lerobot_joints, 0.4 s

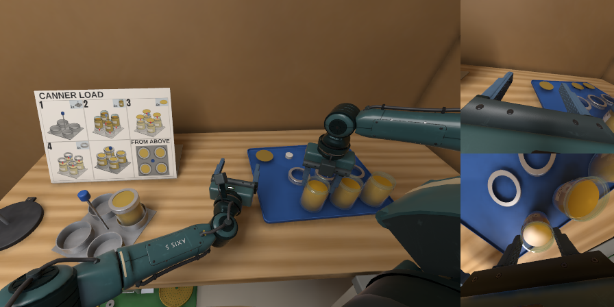R joints 72 89 -88 113 83 -77 -106, 344 -441 93, -1 -1 -100, -76 -64 1, 63. L joints 55 -12 -102 65 -48 -47 -67, 493 -271 113, 76 -65 1, -65 -76 0, 94. Torso joints 468. Base. Head -27 40. Camera 105 -39 545, 68 -35 -65, -46 -89 0
{"right_j1.pos": 72.2, "right_j2.pos": 89.4, "right_j3.pos": -87.7, "right_j4.pos": 112.5, "right_j5.pos": 83.5, "right_j6.pos": -76.5, "right_j7.pos": -106.1, "right_grip.pos": 57, "left_j1.pos": 54.7, "left_j2.pos": -11.7, "left_j3.pos": -101.5, "left_j4.pos": 64.9, "left_j5.pos": -47.6, "left_j6.pos": -46.7, "left_j7.pos": -66.8, "left_grip.pos": 85, "t1.pos": 467.8, "forward.pos": 0.0, "left.pos": 0.0, "turn_left.pos": 0.0, "pan.pos": -27.4, "tilt.pos": 40.4}

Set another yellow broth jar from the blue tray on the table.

{"right_j1.pos": 72.8, "right_j2.pos": 89.7, "right_j3.pos": -86.9, "right_j4.pos": 112.8, "right_j5.pos": 84.1, "right_j6.pos": -77.8, "right_j7.pos": -106.5, "right_grip.pos": 46, "left_j1.pos": 54.7, "left_j2.pos": -11.7, "left_j3.pos": -101.5, "left_j4.pos": 65.0, "left_j5.pos": -47.6, "left_j6.pos": -46.7, "left_j7.pos": -66.8, "left_grip.pos": 85, "t1.pos": 467.9, "forward.pos": -0.1, "left.pos": 0.1, "turn_left.pos": 0.0, "pan.pos": -27.3, "tilt.pos": 40.3}
